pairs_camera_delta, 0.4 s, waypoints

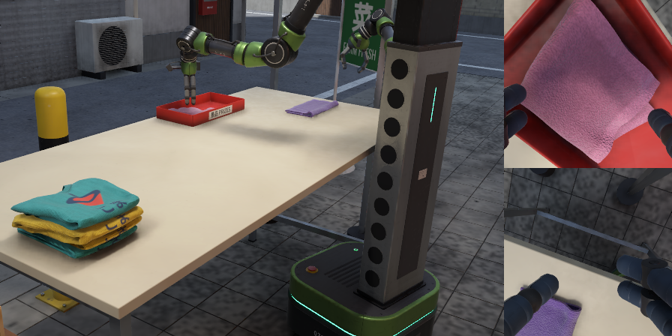R 442 -442 2532, -17 89 43, 97 22 -9, 47, tips 0 -33 146, 12 31 147, -12 31 147. L -237 -269 2176, -2 94 35, -16 -35 92, 99, tips 0 59 146, 12 -57 147, -12 -58 147. Base. Camera 603, 4 -94 -35

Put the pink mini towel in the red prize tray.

R: position x=+0 y=+0 z=+0 rotation rx=+0.0 ry=+0.0 rz=+0.1 thumb thumb_x=+0 thumb_y=+0 thumb_z=+0 index index_x=+0 index_y=+0 index_z=+0 middle middle_x=+0 middle_y=+0 middle_z=+0 | L: position x=-2 y=+37 z=+20 rotation rx=-2.4 ry=-9.4 rz=-3.2 grip=+10 thumb thumb_x=+0 thumb_y=+5 thumb_z=+0 index index_x=+0 index_y=-5 index_z=+0 middle middle_x=+0 middle_y=-5 middle_z=+0 | base forward=+0 left=+0 turn_left=+0.0
